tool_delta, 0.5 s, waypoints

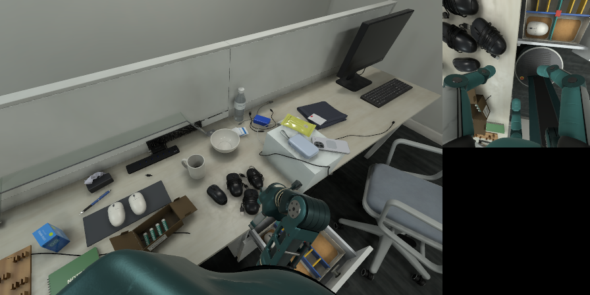R 142 618 238, -14 99 4, 14 6 -99, 84, tips 0 -50 152, 43 25 153, -44 25 153. Base. Head 41 49. Camera 1515, 0 76 65, 100 0 0

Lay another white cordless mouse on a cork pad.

R325430516497485445501t500500501i500500500m500500500 B500500500
